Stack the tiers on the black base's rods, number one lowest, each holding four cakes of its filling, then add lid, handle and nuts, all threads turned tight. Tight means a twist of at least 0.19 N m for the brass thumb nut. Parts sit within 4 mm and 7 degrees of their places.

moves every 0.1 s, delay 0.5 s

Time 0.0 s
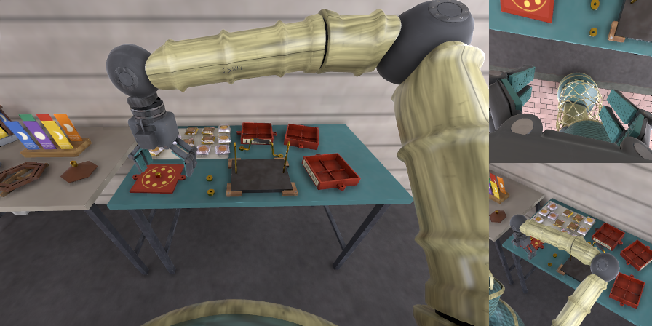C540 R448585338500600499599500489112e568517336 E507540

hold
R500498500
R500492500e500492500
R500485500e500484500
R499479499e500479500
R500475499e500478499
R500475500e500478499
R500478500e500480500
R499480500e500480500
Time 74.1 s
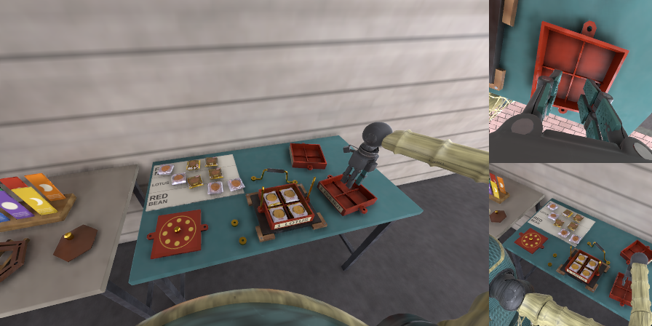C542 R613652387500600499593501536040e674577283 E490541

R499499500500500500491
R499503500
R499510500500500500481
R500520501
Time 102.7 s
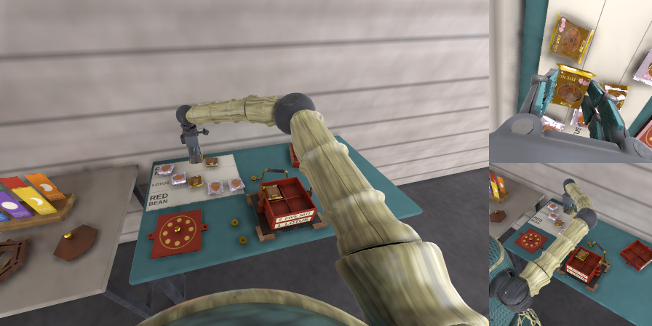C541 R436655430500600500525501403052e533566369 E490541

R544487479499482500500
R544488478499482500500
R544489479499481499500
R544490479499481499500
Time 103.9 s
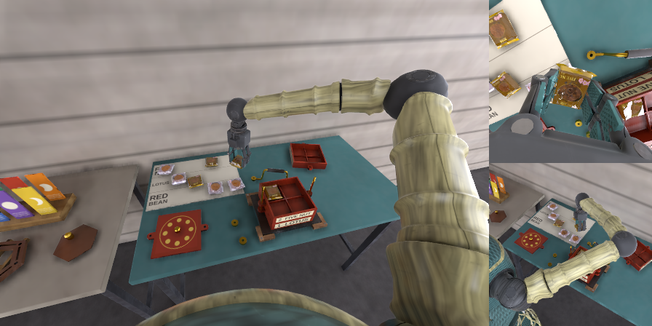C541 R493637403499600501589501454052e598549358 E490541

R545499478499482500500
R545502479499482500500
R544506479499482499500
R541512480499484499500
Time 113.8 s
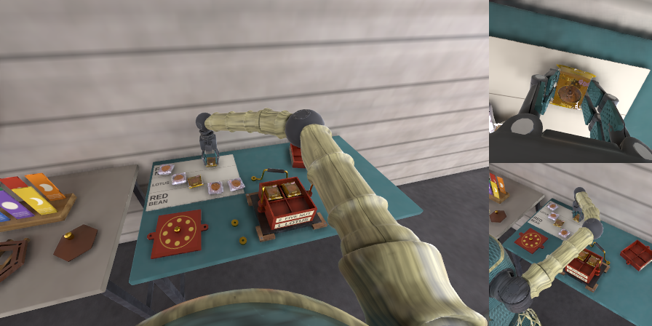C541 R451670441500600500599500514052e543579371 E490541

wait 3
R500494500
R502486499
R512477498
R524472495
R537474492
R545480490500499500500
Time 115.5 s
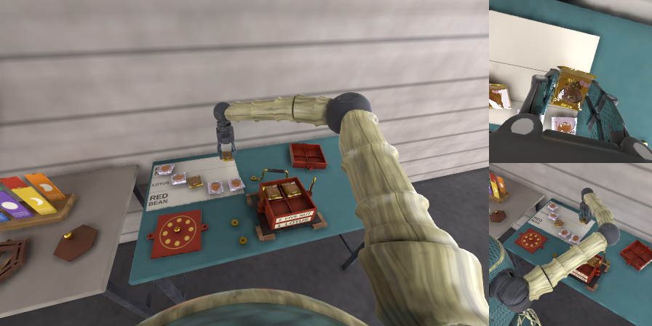C541 R476654435500600501599500515051e573565368 E490541

R537490463499499499500e546495477
R535490461
R532491459499499500500
R529492456499498500500
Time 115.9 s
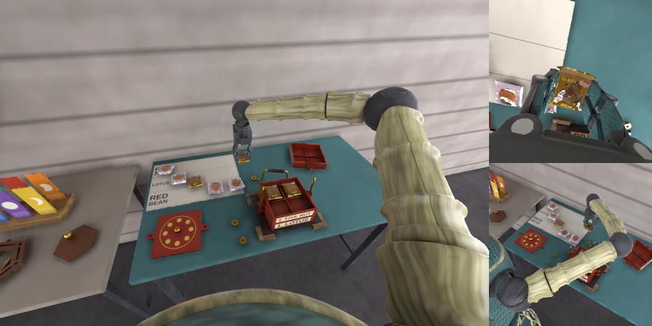C541 R496649425499600501599501517051e595560361 E490541

R525492454
R523493452499499499500
R520494451499499499500
R517495450499499500500e529503475
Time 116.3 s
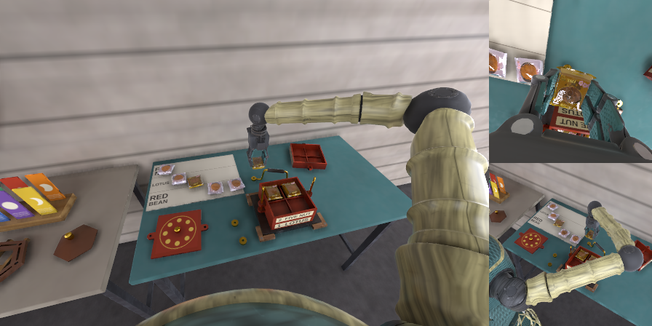C541 R513644409500600501598500518051e615557351 E490541

R513497449499499500500e527507477
R511499448499498500500e524505478
R508502450e518503482
R506506456e514504486
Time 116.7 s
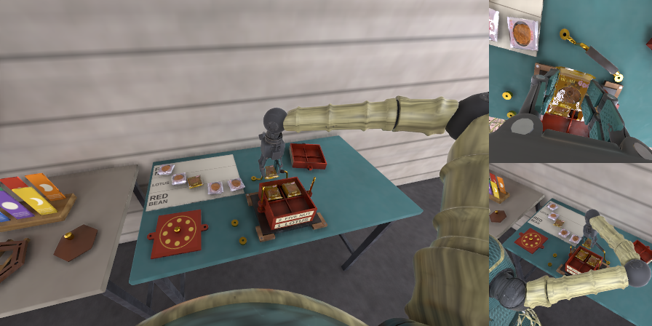C541 R525641390500600501598500520051e632555340 E490541

R503510471e508507493
R501512487e502506499
R500508496
hold
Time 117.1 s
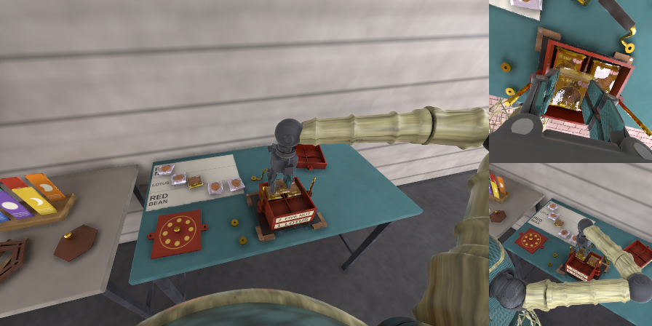C541 R531640368499600501597500522051e643557329 E490541

hold
hold
hold
hold
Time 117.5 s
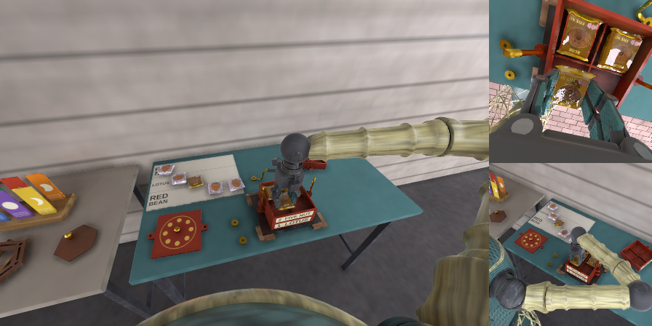C541 R533643355500600501597500523051e648559325 E490541

R499499500
hold
hold
R499500500
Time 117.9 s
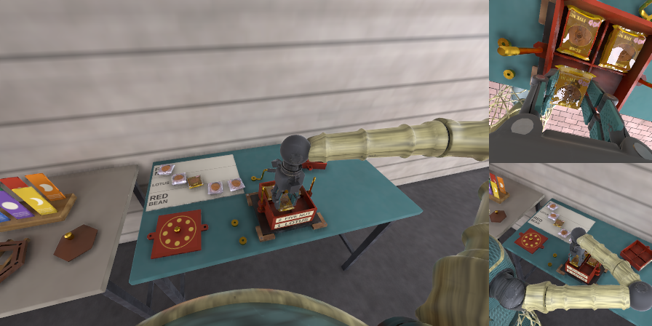C541 R533644354500600500597500523051e648559325 E490541

hold
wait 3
R499505500
R499511500
R499518500
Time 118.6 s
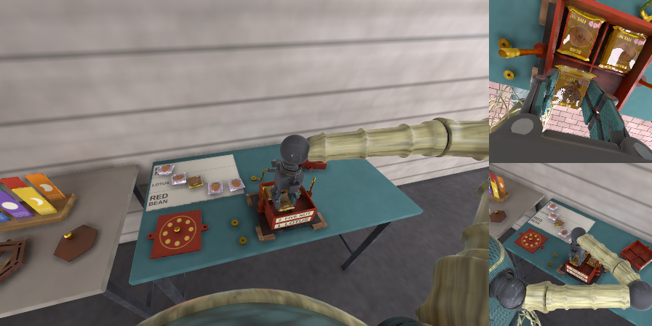C541 R533644354500600500597500523051e647559326 E490541

R500521500
R500519499
R499513499500500500509
R499507499
hold
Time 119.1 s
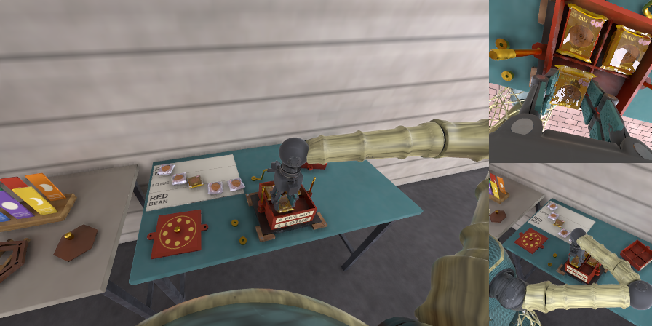C541 R533647355500600500597500523051e647560326 E490541

hold
R500499500500500501500
R501497500499500507500
R501494500497499514505
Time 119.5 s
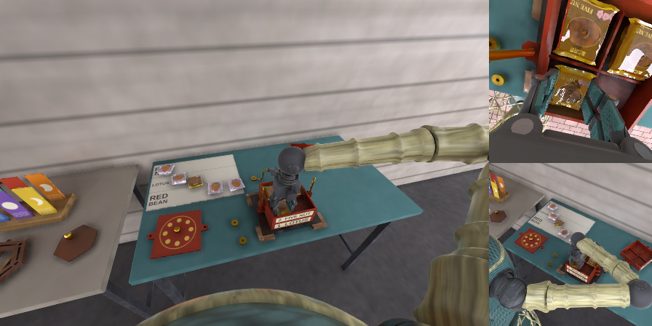C541 R533655354500600500597500523059e646562328 E490541

R502492499496499518500
R500491500496500517500
R495495499497500511500
R491499498499500504500
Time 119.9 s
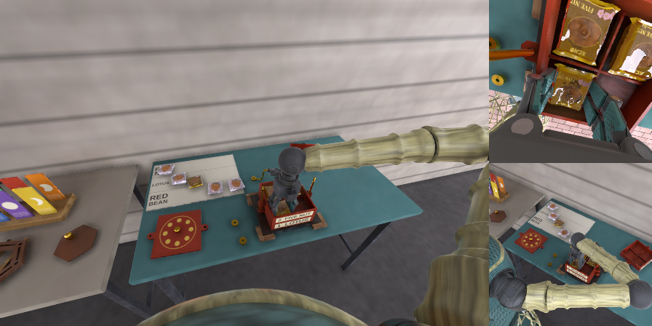C541 R533655354498600499597502523060e646562328 E490541

R493500499
hold
hold
hold
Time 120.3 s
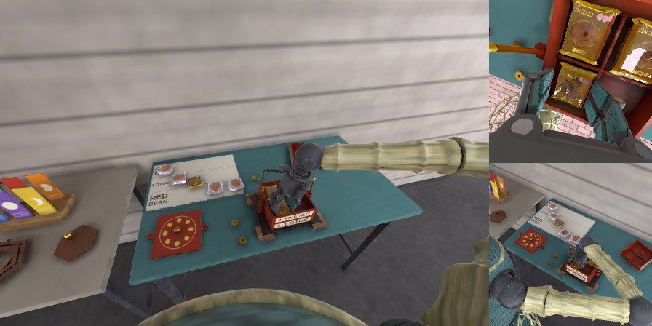C541 R533652355474596494594526523065e656568316 E490541

hold
hold
hold
hold
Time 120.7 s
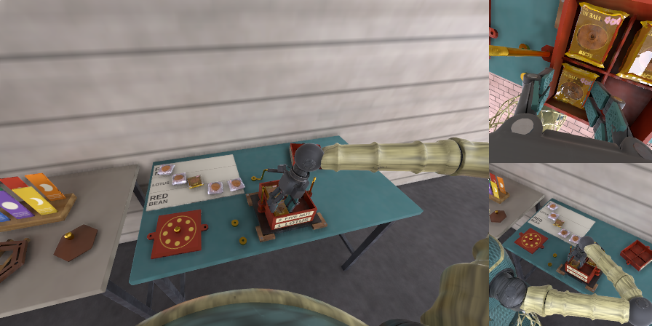C541 R531652354473596494593528523065e657568316 E490541

hold
hold
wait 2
R499493500
R500484500500500499500e501498498
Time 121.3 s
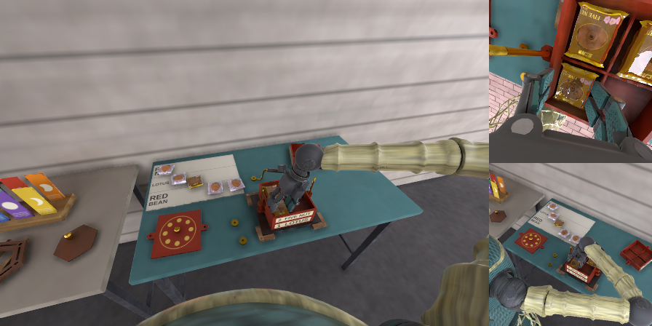C541 R531652354473596494593528522066e657568316 E490541

R500470500501500495500
R499458500502500491500
R495451502503500487500
R489450505504499485500
R477459512503498487500
R464472519502499490500e451467541
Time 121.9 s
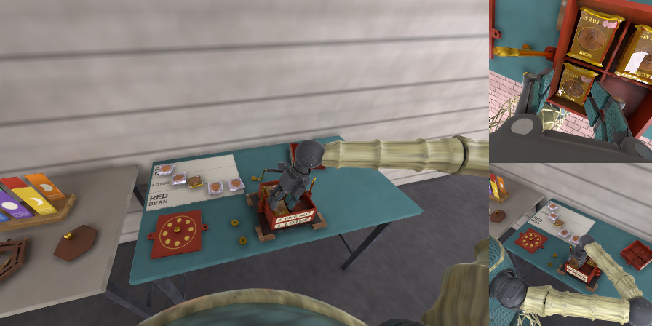C541 R532647354474596494594526522066e657568316 E490541

R456488524501499494500e448477542
R453500525500499497507e449486539
R453508524500499500500
R453512524501498501500
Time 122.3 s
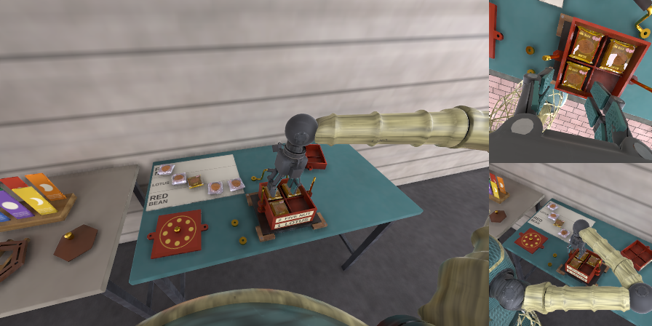C541 R528626356492600499597508524066e650555322 E490541

R453514524
R453516524501499500506
R454517524
R455518523501499501500
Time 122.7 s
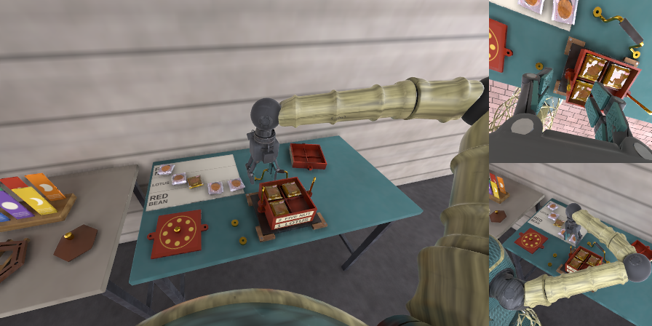C541 R510622366501600499597500525072e628544339 E490541

R455519523501498501500
R455520524e454516520
R455520524
R456521523500499501500
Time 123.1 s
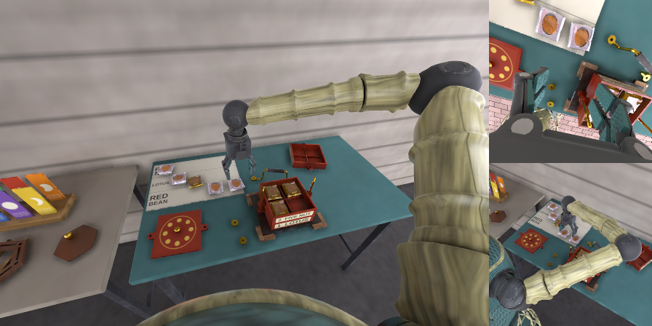C541 R489629376501600500596499527079e607543352 E490541

R457522523
R457523523501499501500
R457524523
R459527521501499500500
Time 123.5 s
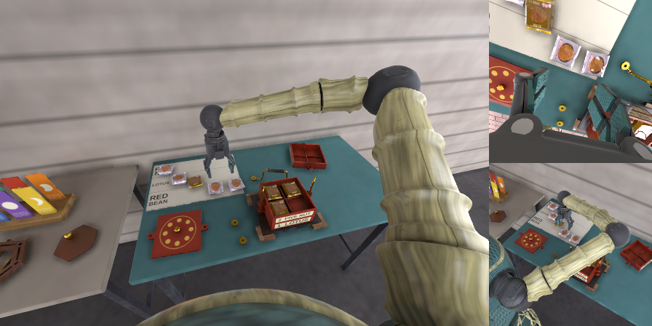C541 R469637386501600500596499529078e586548362 E490541

R465530518501498500500
R472533515
R485528509
R495519504
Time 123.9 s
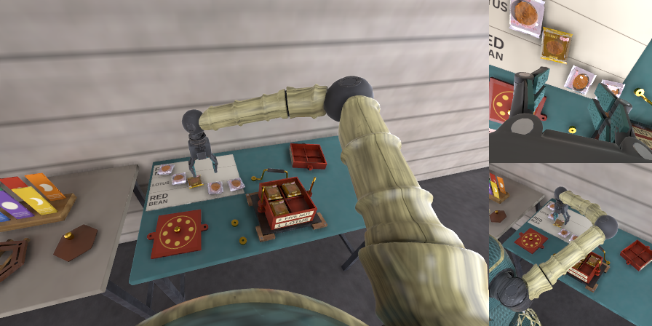C541 R450646396500600499595500530079e566555367 E490541

R501509501
R501503500501500501500
hold
hold
